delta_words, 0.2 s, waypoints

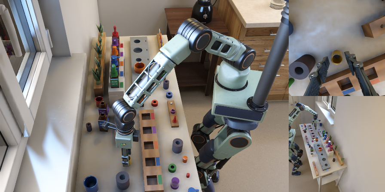R -69 1016 688, 0 100 1, 10 0 99, 48. Base. Camera 1067, 0 69 72, 100 0 0

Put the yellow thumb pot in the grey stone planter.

R left 1 down 4 tipaway 0 B500500500
